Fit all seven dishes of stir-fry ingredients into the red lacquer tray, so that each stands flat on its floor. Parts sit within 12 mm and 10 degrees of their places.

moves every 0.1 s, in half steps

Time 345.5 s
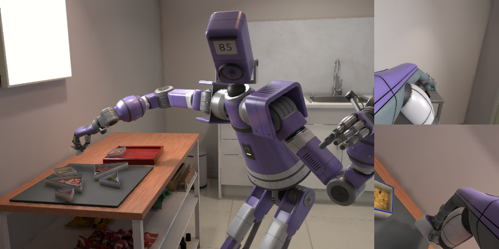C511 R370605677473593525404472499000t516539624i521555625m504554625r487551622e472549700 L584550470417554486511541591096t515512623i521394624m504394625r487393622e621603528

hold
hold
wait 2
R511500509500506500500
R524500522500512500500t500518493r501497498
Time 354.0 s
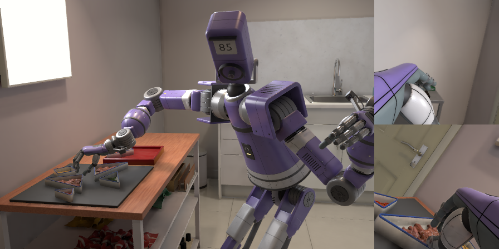C511 R388613615451587489416450481016t515532624i521562625m504563626r487563621e461550687 L584550470417554486511541591096t515512623i521394624m504394625r487393622e621603528

R500526500
R500530500
R500530500t500503500i500498500m500496499r500498500
R500524500t500505500i500496500m500494499r500496500
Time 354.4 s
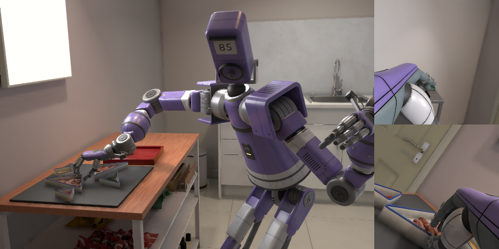C511 R388619615451587489416450481015t515532624i521562625m504562626r487563621e459553685 L584550470417554486511541591096t515512623i521394624m504394625r487393622e621603528

R500520500i500496500r500496500
R500512500t500505500i500495500m500496500r500496500
Rt500499500i500495500m500496500r500496500
Ri500495500m500496500r500495500
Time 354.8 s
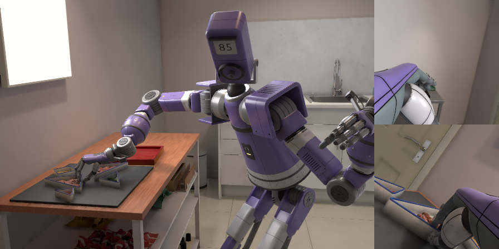C511 R388621615451587489416450481005t515537625i521557625m504557625r487558621e459554684 L584550470417554486511541591096t515512623i521394624m504394625r487393622e621603528

Rt500502500i500499500m500500499r501500500
Rt501516495i499494498m500498499r501499500
Rt503529488i499488494m500495497r501497499
Rt504535482i499482491m501491495r500495498
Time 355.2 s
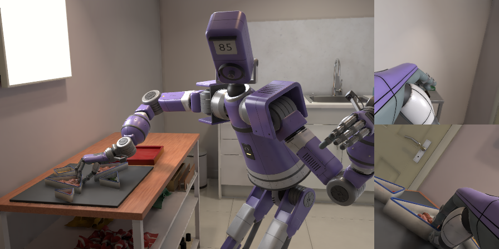C511 R388622615451587489416450481001t516539624i521555625m504556625r488557622e459554684 L584550470417554486511541591096t515512623i521394624m504394625r487393622e621603528

Rt504532484i499481491m501490495r500494497
hold
hold
Ri501478490r501498499
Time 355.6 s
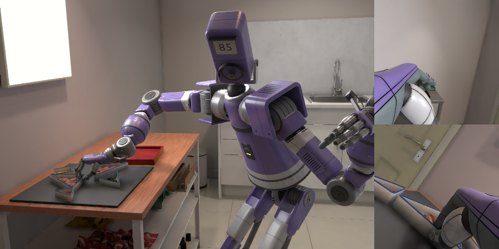C511 R388622615452587489415450481000t516541623i516557625m505554624r488552619e459554684 L584550470417554486511541591096t515512623i521394624m504394625r487393622e621603528

Rt503529485
hold
R502496500
hold
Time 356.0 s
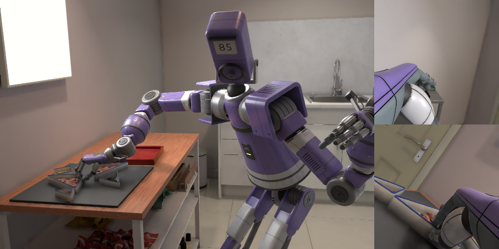C511 R388622615452587489415450481000t517541624i522556626m505554625r488554620e459554684 L584550470417554486511541591096t515512623i521394624m504394625r487393622e621603528

hold
Rt501529485i498479490r500497499
hold
R500486500
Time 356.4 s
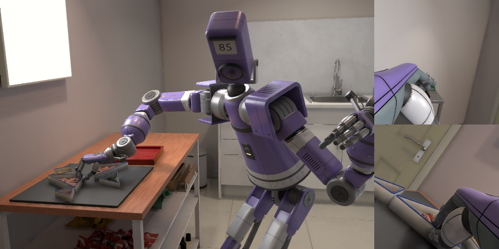C511 R388621615452587489415450481000t517541623i519556626m505554625r488553620e459554685 L584550470417554486511541591096t515512623i521394624m504394625r487393622e621603528

R500464500e505482510
R502446502
R505436508
R510442517500498500500
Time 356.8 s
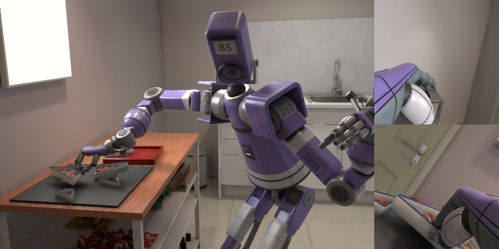C511 R388611616452587489415450481000t517541623i519556626m505554625r488553620e461550688 L584550470417554486511541591096t515512623i521394624m504394625r487393622e621603528

R515460529500494500500t500528485i501478489m500492496r500497499
R515480529
R508492515
R500496502500498502500
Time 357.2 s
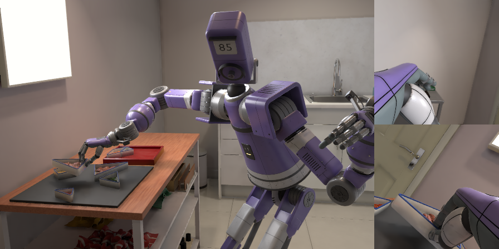C511 R391606621452587487416451479000t516541623i519556625m505554625r488552620e467549695 L584550470417554486511541591096t515512623i521394624m504394625r487393622e622603528

hold
R500498500
Rt500528486r501496498
hold
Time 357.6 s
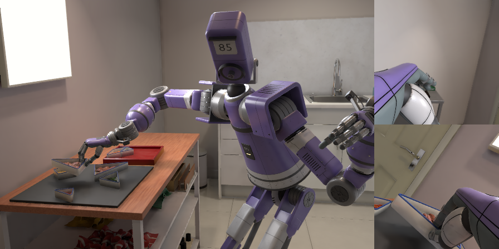C511 R391606620452587487416450478000t516541623i519556625m505554625r488552620e467549695 L584550470417554486511541591096t515512623i521394624m504394625r487393622e622603528

R500500502
hold
R500500502
hold
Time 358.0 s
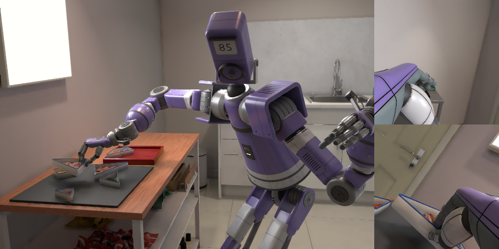C511 R391606621452587487416450478000t516541623i519556625m505554624r488552620e467549695 L584550470417554486511541591096t515512623i521394624m504394625r487393622e622603528

Rt499528486i501477489m500493497
R502498502
R507498511500498502500
R513498525500496502500
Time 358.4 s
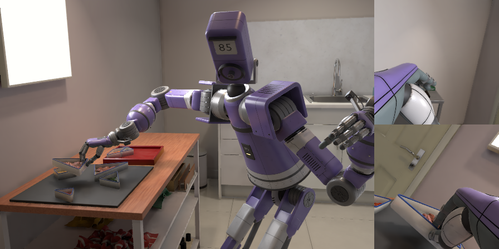C511 R392606623452587487416450477000t516541623i520556625m504554625r488552620e468550696 L584550469417554486511541591096t515512623i521394624m504394625r487393622e622603528

R523498548500490500500
R535498571500484500500
R543498588500482500500
R548500592500482500500t498527486i500478489
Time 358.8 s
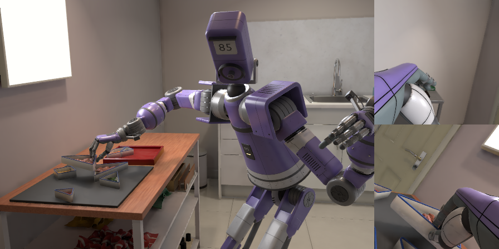C511 R400606639454587482419451467000t516541623i520556625m504554625r488552620e484552709 L584550470417554486511541591096t515512623i521394624m504394625r487393622e621603528

R548500594500480500500e606508549
R548500596500480500500
R548498598500480500500
R546498598502480500500
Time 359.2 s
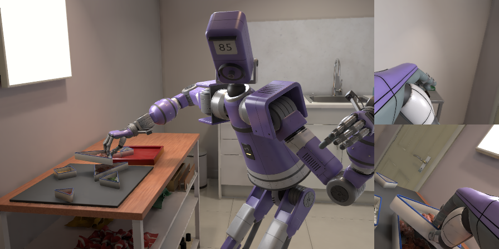C511 R410606659458587476425451455000t516541623i520556625m504554625r488552620e505549717 L584550470417554486511541591096t515512623i521394624m504394625r487393622e621603528

R546498594502480500500
R546498596500480500500
R546498598500480500500
R548500598500480500500
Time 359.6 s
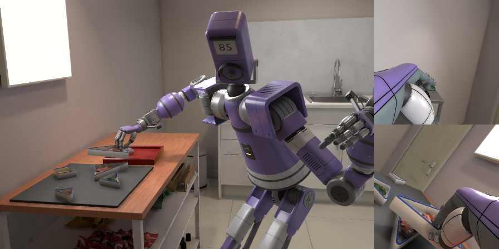C511 R421606680462588470433452444000t516541623i520556625m504554625r488552620e516540719 L584550470417554486511541591096t515512623i521394624m504394625r487393622e621603528

R548504598500480500500
R546506594500480500500
R544508592502482500500t497527487i499479490r500495497e502508502
R544512592502482500500e494516503
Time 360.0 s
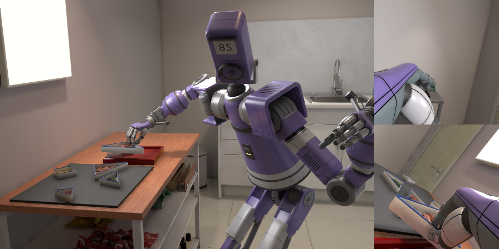C511 R431607701466588466442452434000t516541623i521556625m504554625r488552620e519538719 L584550470417554486511541591096t515512623i521394624m504394625r487393622e621603528

R536512575500484498500e486518501
R528510557500488498500i498480491m500494497
R513506529500494500500
R503502508
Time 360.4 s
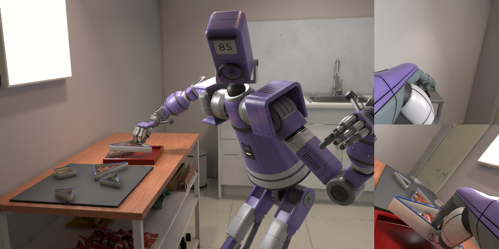C511 R437609711469588464447453430000t516540624i521555625m504553625r487552620e517541719 L584550470417554486511541591096t515512623i521394624m504394625r487393622e621603528

hold
hold
hold
hold
R500500498
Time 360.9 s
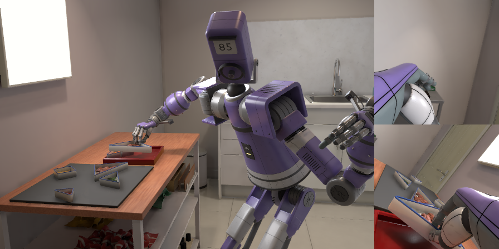C511 R437609711469588464447453430000t516540624i521555625m504553625r487552620e517541719 L584550470417554486511541591096t515512623i521394624m504394625r487393622e621603528

hold
hold
hold
R498506498497506494500
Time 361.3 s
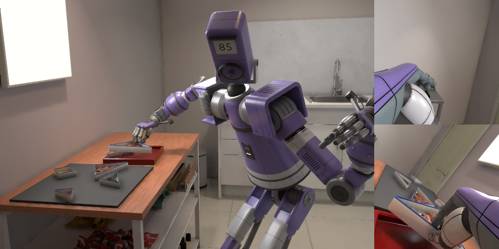C511 R437609711470588464447453430000t516540624i521555625m504553625r487552620e517541719 L584550470417554486511541591096t515512623i521394624m504394625r487393622e621603528

R498512498497512490500
R498518498497510492500
R500520500
R500520502
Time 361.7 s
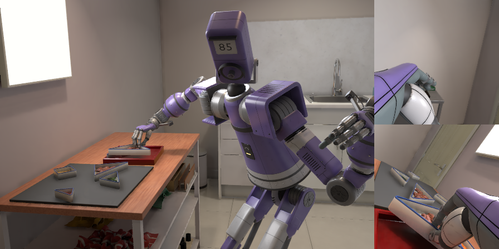C511 R436613711472589464440455434000t516540624i521555625m504553625r487552620e516542719 L584550470417554486511541591096t515512623i521394624m504394625r487393622e621603528

R498518502
R498518500
R498520500
R498520498
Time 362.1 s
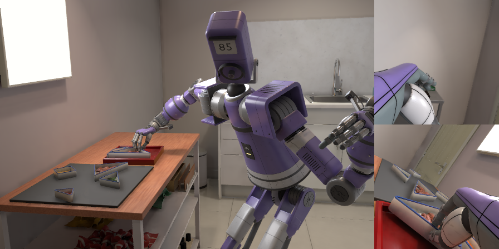C511 R436618711472589464440455434000t516540624i521555625m504553625r487552620e514545719 L584550470417554486511541591096t515512623i521394624m504394625r487393622e621603528

R498518498t496527487i499480490r501494497
hold
Ri499479489
R500498500t498527487i501477488
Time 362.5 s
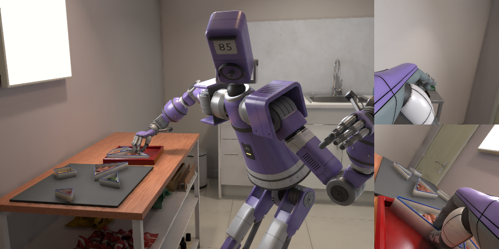C511 R435620711472589464440455434000t514540624i519555625m503553625r487552619e512546719 L584550470417554486511541591096t515512623i521394624m504394625r487393622e621603528

Ri500478489
R500500500500500500500t497522490i498484493m501496498r501495498
Rt498509497i499494498m500499499r500498499
R502500500500500500500t499500500i499500500m500501500r500501500
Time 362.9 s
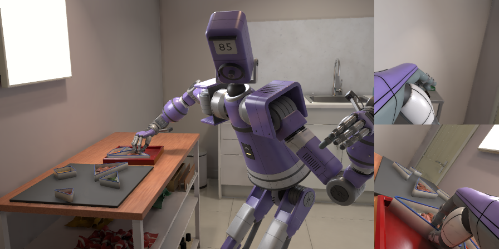C511 R435620711473589465440455434000t516540624i522556626m504554625r487552620e512546719 L584550470417554486511541591096t515512623i521394624m504394625r487393622e621603528

Rt499499500i500501500m500501500r500501500
R500500500t499498500i500501500m500502500r500502500
Rt499498499i500502499r500502500
Rt500495500i500504499m500505500r500505500
Rt500493500i499506499m500506500r500506501
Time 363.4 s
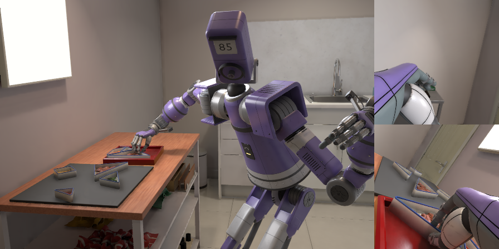C511 R435620711472589465440455434006t515537624i522559625m504556625r487555620e512546719 L584550470417554486511541591096t515512623i521394624m504394625r487393622e621603528

Rt500495500i499504500r500506501
Rt500498500i499501500r500504501
hold
hold
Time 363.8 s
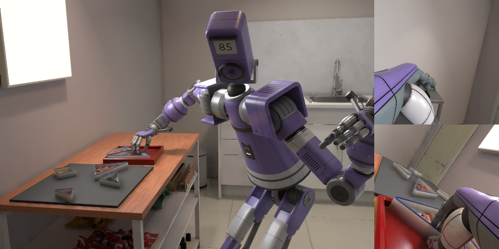C511 R435620711472589465440455434016t515531624i521563625m504562625r487562621e512546719 L584550470417554486511541591096t515512623i521394624m504394625r487393622e621603528

R500478500
R500454500500502500500
R497442494502508498500
R490440485503516494500
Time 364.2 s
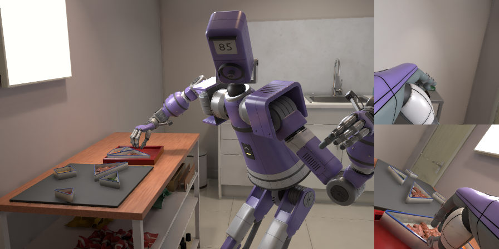C511 R435611710472590467436457436016t515531624i521562625m504562625r487562621e516540719 L584550470417554486511541591096t515512623i521394624m504394625r487393622e621603528

R486458477503526492500e536458496
R483478474503534490500
R481490472503536490500
R481496472503536490500
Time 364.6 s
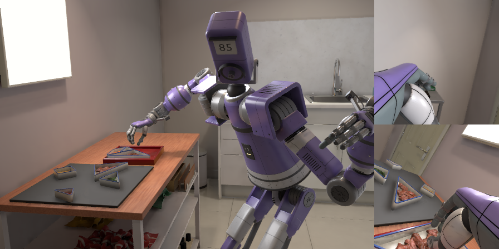C511 R431606704473593476419464453016t515531624i521562625m504562625r487562621e522531718 L584550470417554486511541591096t515512623i521394624m504394625r487393622e622603528

R479500470503536488500
R479500472503536488500
R479500472501536488500
R481498474501536488500
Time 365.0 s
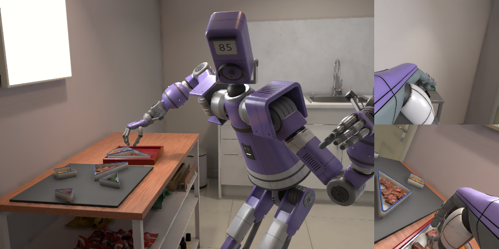C511 R427606699476596484407472474016t515531624i521562625m504562625r487562621e520524716 L584550470417554486511541591096t515512623i521394624m504394625r487393622e622603528

R479498472499536488500
R479500472499536488500
R479500472499536488500
R477500472497536488500
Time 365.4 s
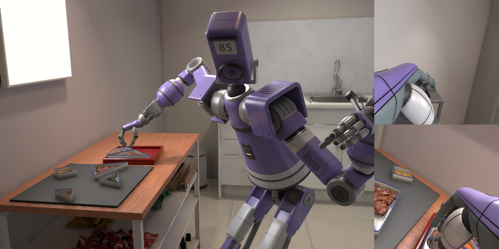C511 R422606692482598489402483505016t515531624i521562625m504562625r487562621e512518713 L584550470417554486511541591096t515512623i521394624m504394625r487393622e622603528

R477500472495536488500
R479500472495536488500
R479500474495534490500
R479500474493534491500
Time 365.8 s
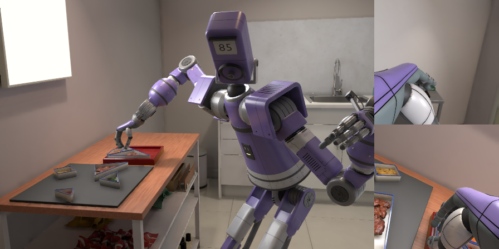C511 R418606686488599489406492532016t515531624i521562625m504562625r487562621e503516709 L584550470417554486511541591096t515512623i521394624m504394625r487393622e622603528

R479500472493536491500
R479502474493536491500e459512490
R479504474491536491500e461520494
R479504474489534491500
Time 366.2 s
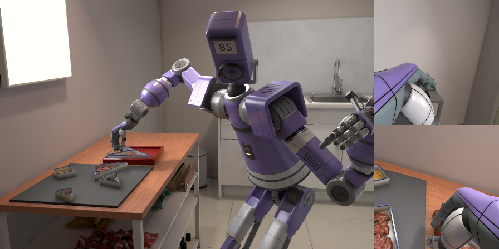C511 R413607680491598485418501557016t515531624i521562625m504562625r487562621e494519708 L584550469417554486511541591096t515512623i521394624m504394625r487393622e621603528

R479504474489534493500
R479508474489536493500
R479510472489536495500
R479510472489536495500
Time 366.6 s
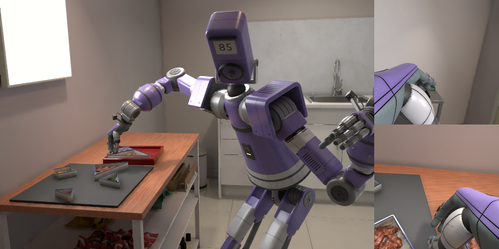C511 R409608674491597479437511577016t515531624i521562625m504562625r487562621e486529707 L584550470417554486511541591096t515512623i521394624m504394625r487393622e621603528

R479510474487536495500
R481514474488534497500
R481514474488534499500
R481512474488534499500
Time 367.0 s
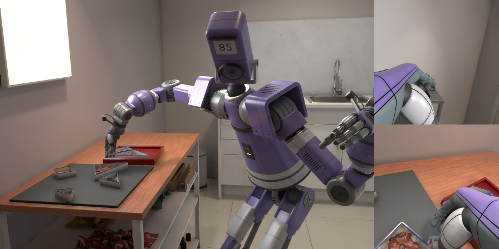C511 R405611669488596473456519588016t515531624i521562625m504562625r487562621e480542706 L584550470417554486511541591096t515512623i521394624m504394625r487393622e621603528

R484510478490530499500
R488508483494522501500
R495506490496512500500
hold
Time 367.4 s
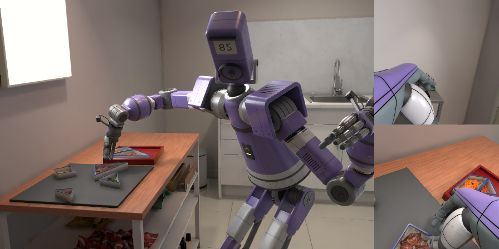C511 R402612665483594470473525593016t515531624i521562625m504562625r487562621e476552703 L584550470417554486511541591096t515512623i521394624m504394625r487393622e621603528

hold
R498514500
R498528500
R500532500
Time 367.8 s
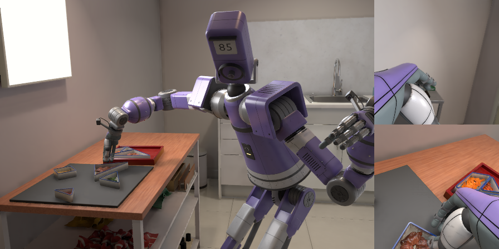C511 R402616665483594470472525593016t515531624i521562625m504562625r487562621e475553703 L584550470417554486511541591096t515512623i521394624m504394625r487393622e621603528

R502528500t500502500i500499500m500498500r500498500
R500524500t500504500i500497500m500495500r500496500
R500520500
R500512500t500503500i500497500m500495500r500496500
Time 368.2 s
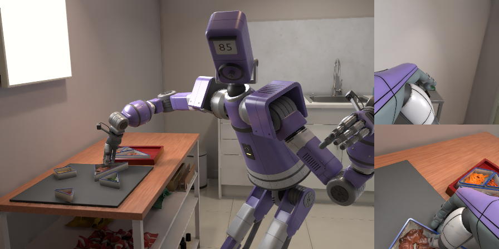C511 R402621665483594470472525593009t515535624i521560625m504557625r487559621e475555702 L584550470417554486511541591096t515512623i521394624m504394625r487393622e621603528

Rt500503500i500497500m500495500r500496500
Rt500503500i500497500m500495500r500496500
R500500500t500503500i500496500m500497500r500496500
Rt500499500i500496500m501500499r500496500
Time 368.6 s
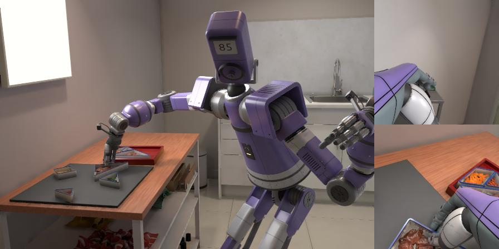C511 R402621665483594470472525593004t515536624i521556625m503554626r487554621e475555702 L584550470417554486511541591096t515512623i521394624m504394625r487393622e621603528

Ri500496500m501501499
Ri500496501r500498500
Rt500506498i500498499m500499499
Rt502520493i500491495m500495498r501498499
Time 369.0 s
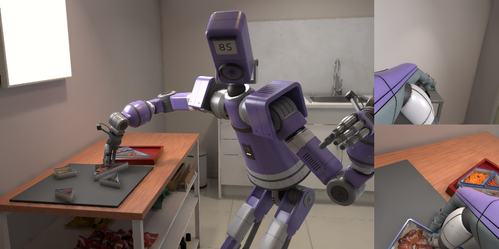C511 R402621665483594470472525593003t515536624i521553626m504554624r487552622e475555702 L584550470417554486511541591096t515512623i521394624m504394625r487393622e621603528

Rt504531486i499485491m500491496r501496498
R500496500t504533484i499482491m500491496r501495498
R500476500
R500452500
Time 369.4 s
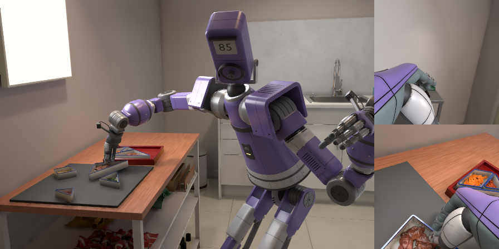C511 R402618665483594470472524593000t515539623i518554625m503552624r488549620e475555702 L584550470417554486511541591096t515512623i521394624m504394625r487393622e621603528

R502438504i502480490
R505432510500498500500r500499500
R512446523500496500500
R517468532500494500500
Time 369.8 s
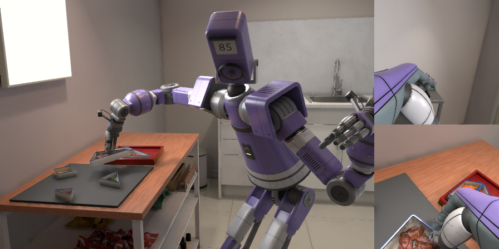C511 R403607667483594470471524593000t515539624i519554625m503552624r488549621e478546705 L584550470417554486511541591096t515512623i521394624m504394625r487393622e621603528

R514486523
R505496508
R500500500498500498500
hold
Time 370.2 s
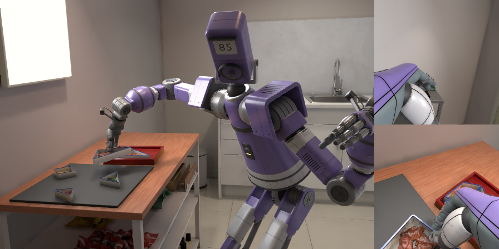C511 R405605670484594470469524592000t515539624i519554625m503552624r488549621e480540706 L584550470417554486511541591096t515512623i521394624m504394625r487393622e621603528

hold
R508498515500496500500t503530485i501480490r500498499
R518498534500490502500
R530498559498484502500
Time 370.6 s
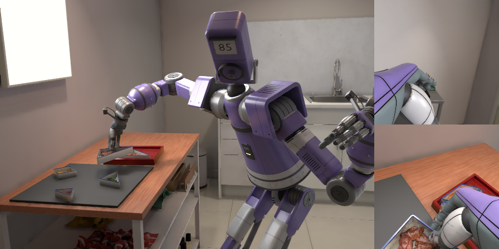C511 R408605675485594469464524590000t516539624i520554625m503552624r487549621e483534707 L584550470417554486511541591096t515512623i521394624m504394625r487393622e621603528

R542498578498480500500e564418512
R549498589498476500500
R550498595498474502500
R550498597500474502500
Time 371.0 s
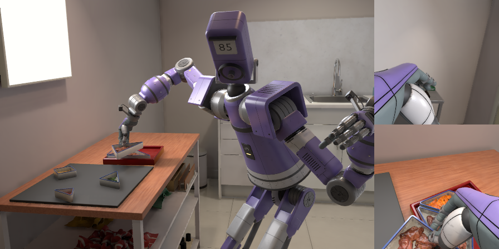C511 R419605695490593466448524582000t516539624i520554625m503552624r487549621e498518709 L584550470417554486511541591096t515512623i521394624m504394625r487393622e621603528

R550498595500476502500
R550500593498476502500
R550504597498474502500
R548506596500474500500t502530485i499481491m501492496
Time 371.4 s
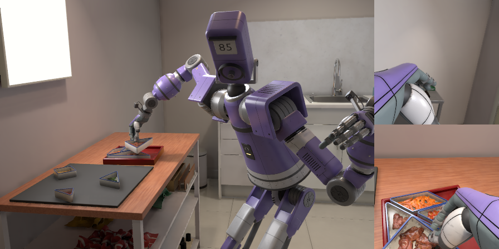C511 R430606716495593464434524571000t516539624i520554625m503552624r487549621e511514711 L584550470417554486511541591096t515512623i521394624m504394625r487393622e621603528

R547508590500476500500
R542512574500478500500
R532512555500482500500i497483491
R515506529
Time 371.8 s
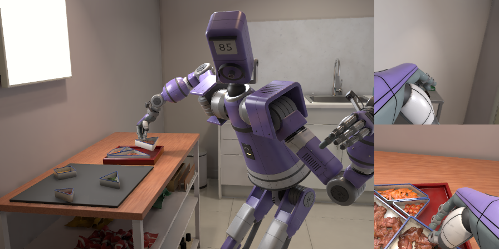C511 R438608731499593463424524561000t516538624i523553625m503552624r487550621e522525716 L584550470417554486511541591096t515512623i521394624m504394625r487393622e621603528

R505500508
hold
hold
hold
hold
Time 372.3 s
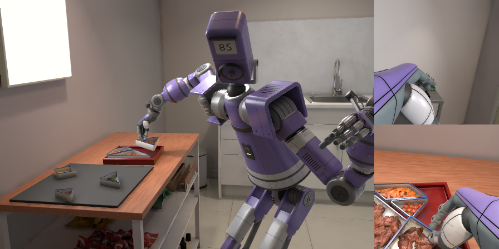C511 R438608731500593463424524561000t516538624i523553624m503552624r487550621e522525716 L584550470417554486511541591096t515512623i521394624m504394625r487393622e621603528

R500498500
Rt501531485m502491495r501496498
hold
hold
R500504502502504496500
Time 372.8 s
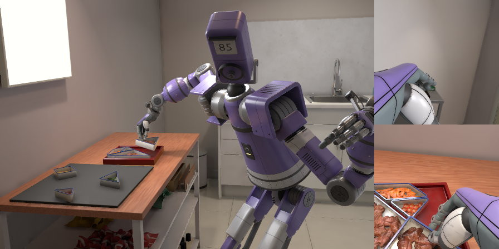C511 R438608731500593464424524561000t516538624i523552624m505552624r487550621e522525716 L584550470417554486511541591096t515512623i521394624m504394625r487393622e621603528

R500510502505510489500
R500514500507512489500
R500516500505510491500
R500518500501506494500
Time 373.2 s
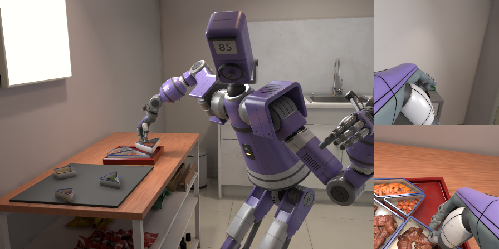C511 R438612732504594467431526567000t516538624i523552624m505552624r487550621e517521715 L584550470417554486511541591096t515512623i521394624m504394625r487393622e621603528

R500518500
R498518500
R498518500
R500518498
